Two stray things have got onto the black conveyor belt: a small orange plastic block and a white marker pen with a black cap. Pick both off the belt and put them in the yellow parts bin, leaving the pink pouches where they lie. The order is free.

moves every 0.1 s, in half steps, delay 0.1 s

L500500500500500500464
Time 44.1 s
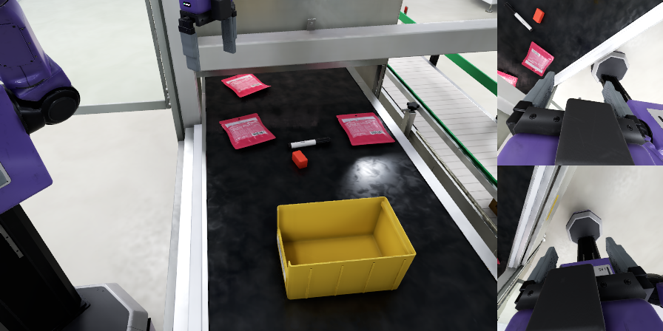C541 R411579320500600500438500422094e341539276 L480580419500600500438500422094e404528384

L510512507500502500500
L525530516500506500500
L552560531500512500500
L577590545500520500500
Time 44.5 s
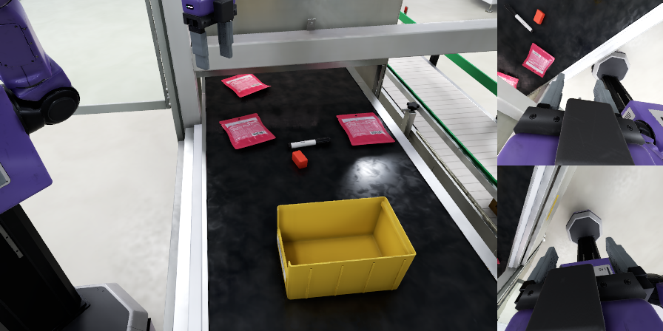C541 R411579320500600500438500422094e341539276 L483583421500600500436500423058e407528385

L597612556500524500500e610522539
L608624565500526500500e623534546
L610628567500528498500e627546552
L612630569500528498500e627556558
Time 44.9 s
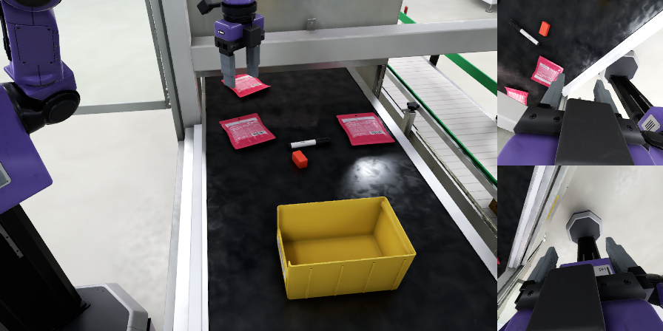C541 R411579320500600500438500422094e341539276 L498600430499600499426499432058e425532392

L610630567500528498500e622568564
L610632567500528498500
L608634565502528498500
L606638563500528496500
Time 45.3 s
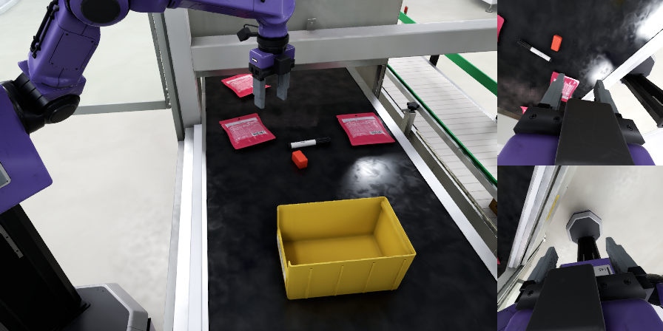C541 R411579320500600500438500422094e341539276 L515620439498600499417498444058e444543402

L600644559500528496500
L591650552500526496500e584628568
L574646539500522496500e569624553
L551634523500516496500
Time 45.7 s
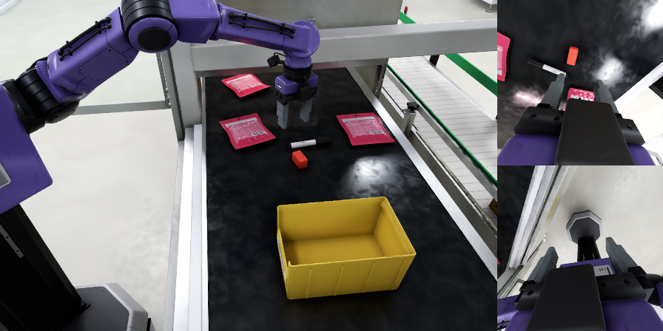C541 R411579320500600500438500422094e341539276 L529642447499600499410499456058e458562413

L529600512500510496500
L514560505
hold
L502508498500502498500
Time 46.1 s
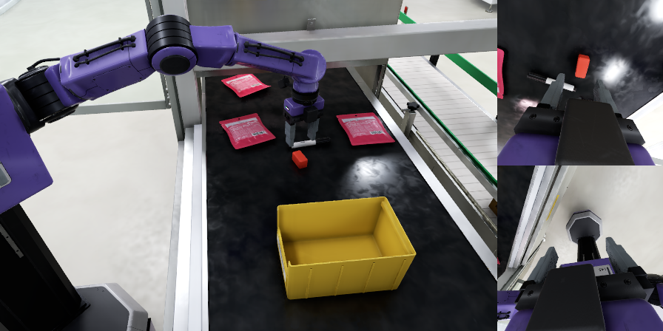C541 R411579320500600500438500422094e341538276 L533654449500600500408500460058e461571416

hold
hold
hold
L500500500
L500504500
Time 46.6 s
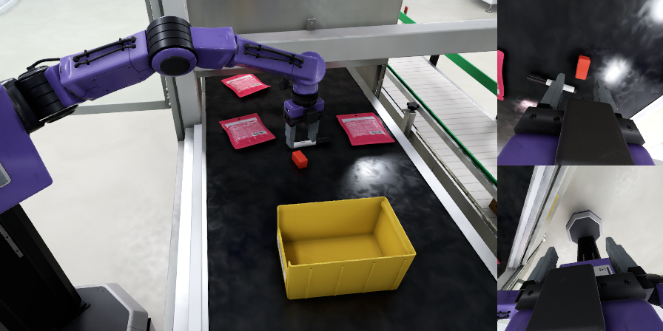C541 R411579320500600500438500422094e341538276 L533655449500600500408500461058e461571416

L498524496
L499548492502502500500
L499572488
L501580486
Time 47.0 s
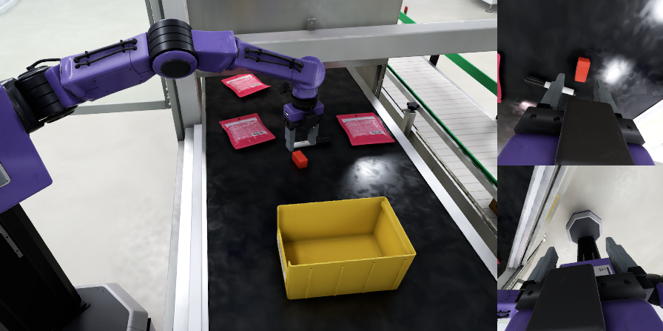C541 R411579320500600500438500422094e341538276 L533660448500600500408500461058e462574415

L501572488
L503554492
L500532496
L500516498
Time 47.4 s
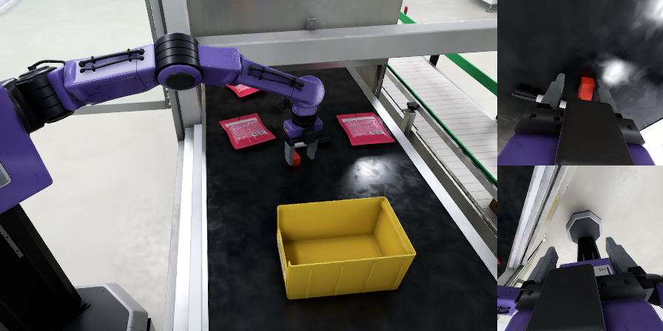C541 R411579320500600500438500422094e341538276 L533670446500600500408500462058e464579415

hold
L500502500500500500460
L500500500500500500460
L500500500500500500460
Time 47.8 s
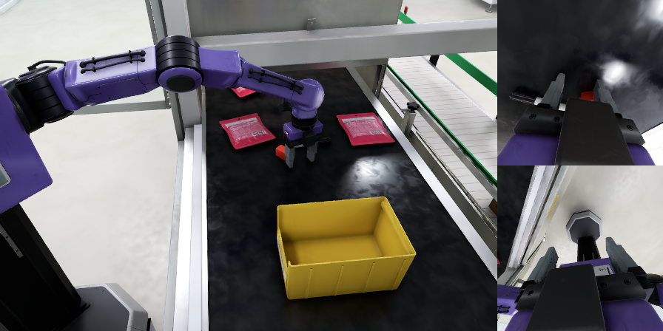C541 R411579320500600500438500422094e341538276 L533671446500600500408500462029e464580415

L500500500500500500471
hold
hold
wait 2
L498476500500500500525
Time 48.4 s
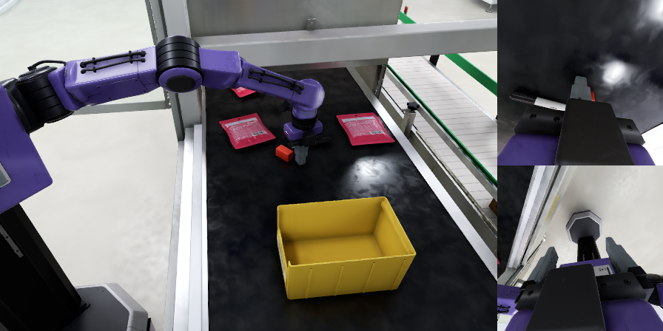C541 R411579320500600500438500422094e341538276 L533671446500600500408500462000e464580415

L498454500500498500540e495474490
L492432503500486500538
L483426511500472500500
L465438522498458500500
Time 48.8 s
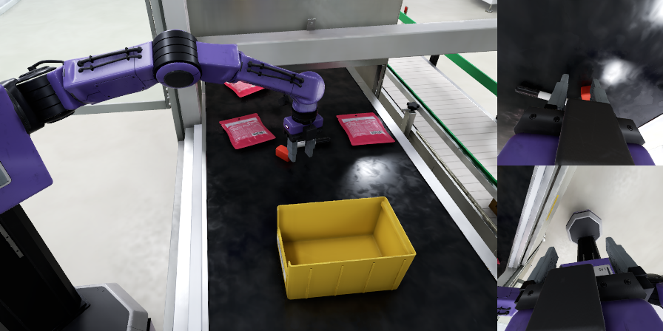C541 R411579320500600500438500422094e341539276 L532663447500600500410500457044e462575414

L450460533498452500500
L443494538498450502500
L448524535500456502500
L462550524500468502500
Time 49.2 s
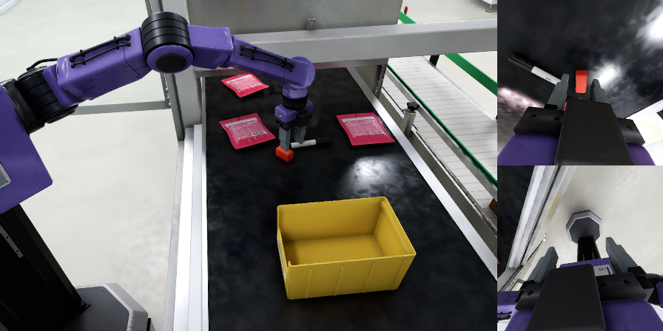C541 R411579320500600500438500422094e341539276 L525659452500600499423500436044e460568413

L479562515
L490562505
L498550502
L498532500
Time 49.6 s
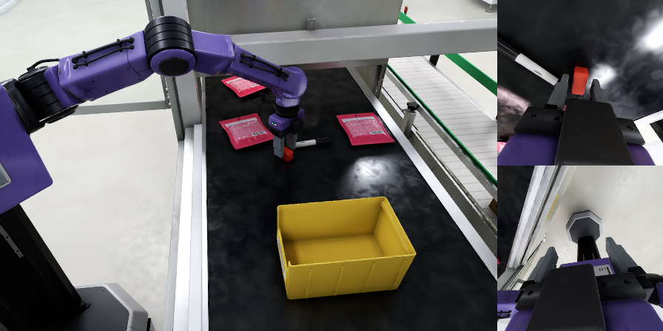C541 R411579320500600500438500422094e341539276 L522669453499600500429499430044e461572414

hold
L498506500
L500502500500500500460
L500500500500500500460
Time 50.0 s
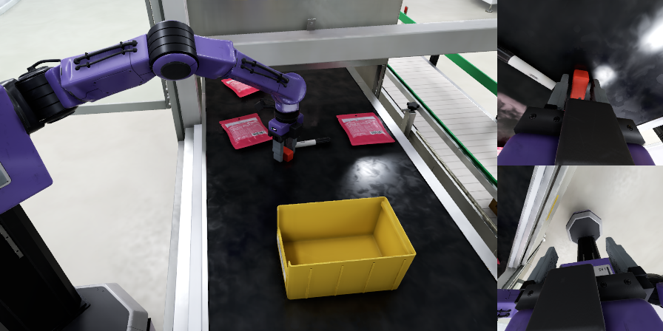C541 R411579320500600500438500422094e341539276 L522671454500600500429499430025e462573415

L500500500500500500475
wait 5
L502482500500498498500e499492490
L502462498
L503430482500502498500
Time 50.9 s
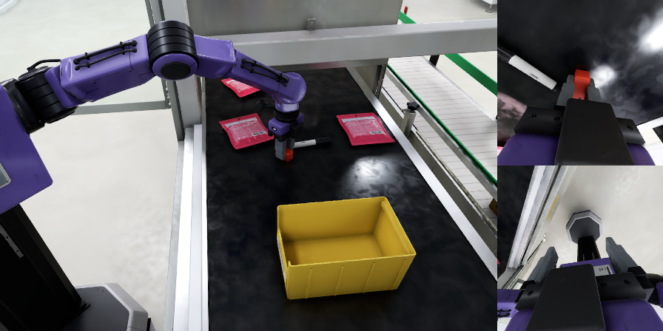C541 R411579320500600500438500422094e341539276 L523669454500600500429500430025e462572414

L503406460500510500500
L503392424500518500500
L505390392502524500500
L507400364502526502500e459440419
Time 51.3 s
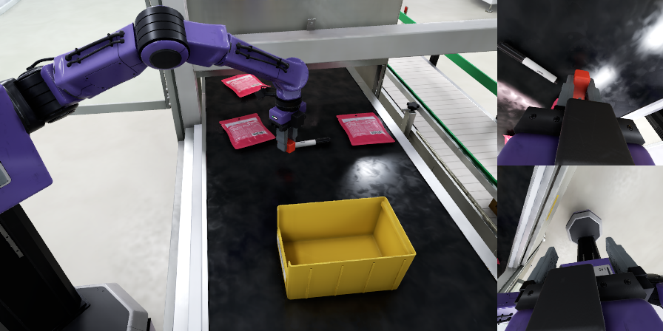C541 R411579320500600500438500422094e341538276 L523654445501600500424501435025e457562407

L508412344500528502500e459452415
L509424334500530502500
L509434328500530502500
L511442326500530500500
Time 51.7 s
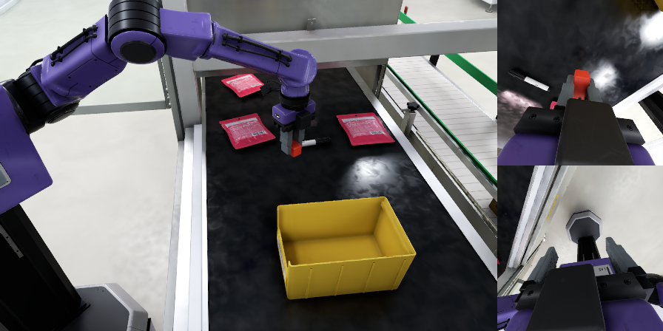C541 R411579320500600500438500422094e341539276 L525642421501600500415501447025e451555395

L511448324500530500500
L513454322498530500500e474502438
L514460320498530500500
L516472319498530500500
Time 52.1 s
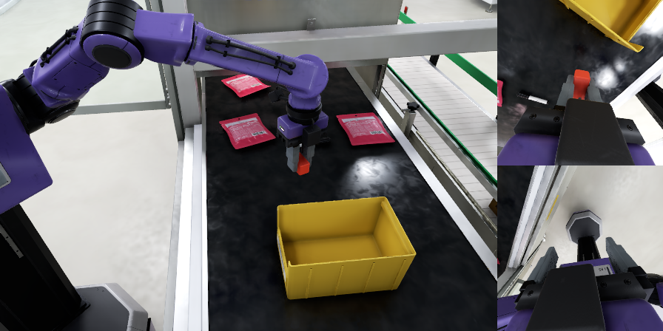C541 R411579320500600500438500422094e341539276 L527634394501600500408501461025e447554385

L519484323500530500500
L518500343500526500500
L518510373500522500500
L511512417
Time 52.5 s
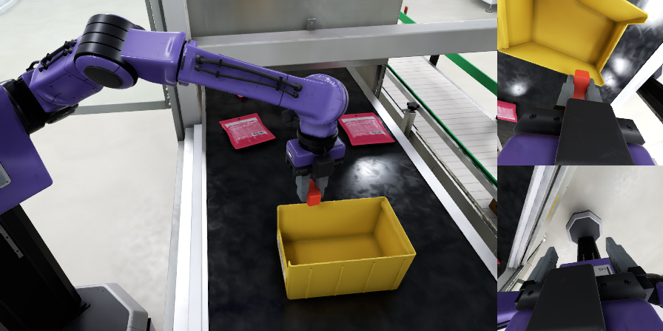C541 R411579320500600500438500422094e341539276 L529633369501600501403501474025e447560379

L507508456
hold
hold
hold
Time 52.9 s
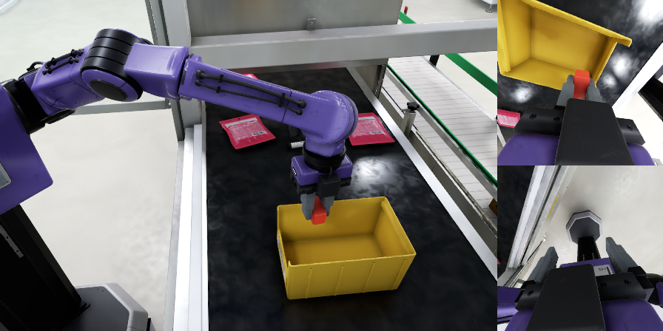C541 R411579320500600500438500422094e341539276 L530634364501600500403501477025e449563378

hold
L500522502
L500548502
L498582504500502502500e511534489
L498604504e513546485
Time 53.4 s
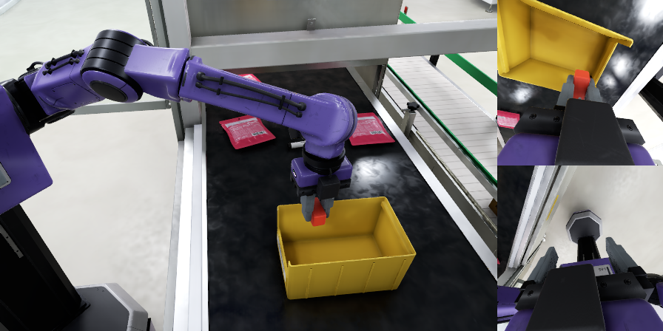C541 R411579320500600500438500422094e341539276 L530638364501600500403501477025e449565377

L500618502
L500622502
L500614500
L500600500498500498500
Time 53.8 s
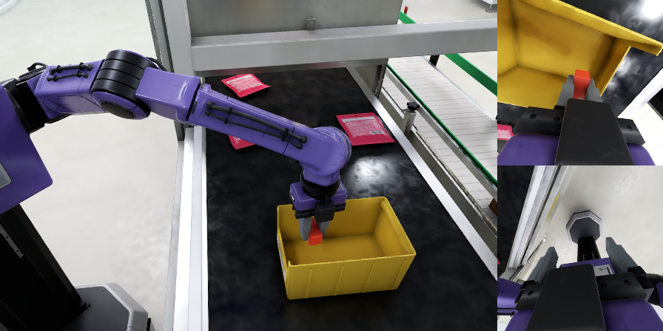C541 R411579320500600500438500422094e341539276 L530655364499600500402500478025e452574376

L500578500
L498558500498500498517
L498534500
L500518500500500500500
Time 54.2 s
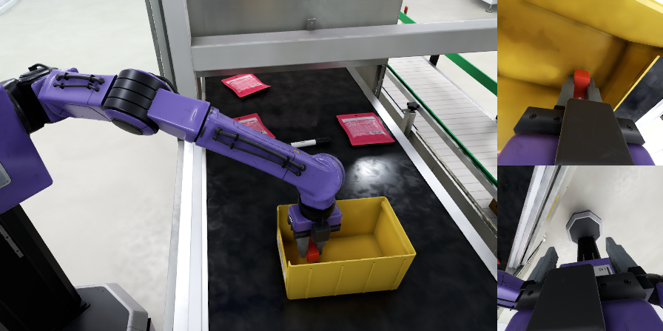C541 R411579320500600500438500422094e341539276 L530667364500600499402500478042e454579376

hold
L500502500
hold
hold
